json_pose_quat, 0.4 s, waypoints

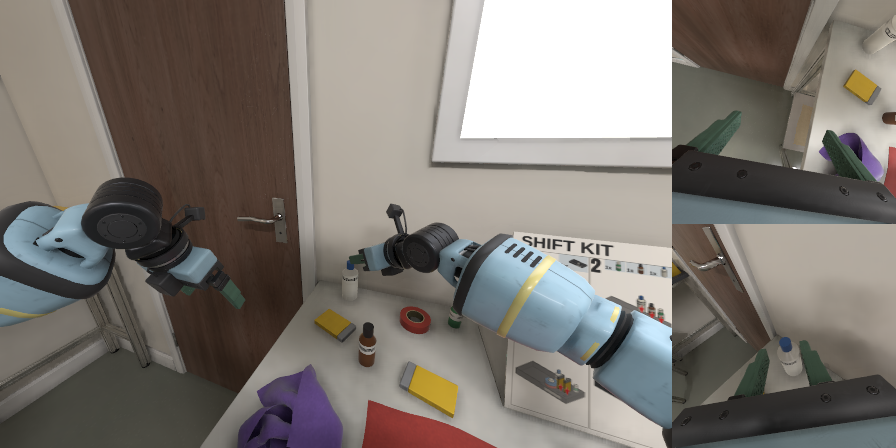R 727 132 152, 55 67 -49, 77 -63 0, 42. L 493 371 150, 42 1 -91, 1 -100 0, 110. Base. Head 19 20. Camera 234 31 422, 89 31 -34, 33 -95 0
{"right": {"position": [0.727, 0.132, 0.152], "rotation": [0.216, -0.781, -0.370, -0.455], "gripper": 0.042}, "left": {"position": [0.493, 0.371, 0.150], "rotation": [0.002, -0.976, -0.005, -0.217], "gripper": 0.110}, "base": [0.000, 0.000, 0.000], "head": [0.333, 0.350]}

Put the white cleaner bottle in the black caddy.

{"right": {"position": [0.755, 0.166, 0.109], "rotation": [0.216, -0.781, -0.370, -0.454]}, "left": {"position": [0.493, 0.370, 0.150], "rotation": [0.002, -0.976, -0.006, -0.216]}}
